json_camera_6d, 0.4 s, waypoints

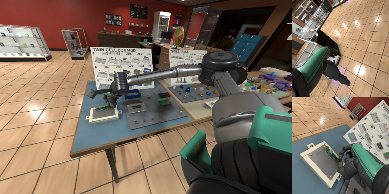R -188 48 526, -13 78 61, -60 -55 58, 0, tips 14 37 106, 22 55 108, 7 44 72, -10 41 65, -21 40 59. L -550 45 29, -9 81 59, 95 25 -20, 96, tips 15 12 123, 21 -106 124, 4 -106 125, -13 -107 122, -28 -104 102. Base. Head -40 30. Camera 400, 9 -81 -59
{"right": {"position": [-0.188, 0.048, 0.526], "rotation": [-0.787, 0.296, -0.541, -0.603, -0.552, 0.575], "gripper": 0.000, "thumb": [0.014, 0.037, 0.106], "index": [0.022, 0.055, 0.108], "middle": [0.007, 0.044, 0.072], "ring": [-0.010, 0.041, 0.065], "little": [-0.021, 0.040, 0.059]}, "left": {"position": [-0.550, 0.045, 0.029], "rotation": [0.306, -0.538, 0.786, 0.948, 0.250, -0.198], "gripper": 0.096, "thumb": [0.015, 0.012, 0.123], "index": [0.021, -0.106, 0.124], "middle": [0.004, -0.106, 0.125], "ring": [-0.013, -0.107, 0.122], "little": [-0.028, -0.104, 0.102]}, "base": [0.000, 0.000, 0.000], "head": [-0.704, 0.522]}

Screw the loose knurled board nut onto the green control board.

{"right": {"position": [-0.188, 0.049, 0.526], "rotation": [-0.787, 0.297, -0.541, -0.603, -0.552, 0.576], "gripper": 0.000, "thumb": [0.019, 0.036, 0.105], "index": [0.018, 0.055, 0.108], "middle": [0.007, 0.044, 0.072], "ring": [-0.010, 0.041, 0.064], "little": [-0.021, 0.040, 0.059]}, "left": {"position": [-0.551, 0.045, 0.029], "rotation": [0.306, -0.538, 0.786, 0.948, 0.250, -0.198], "gripper": 0.096, "thumb": [0.015, 0.012, 0.123], "index": [0.021, -0.106, 0.124], "middle": [0.004, -0.106, 0.125], "ring": [-0.013, -0.107, 0.122], "little": [-0.028, -0.104, 0.102]}, "base": [0.000, 0.000, 0.000], "head": [-0.703, 0.523]}
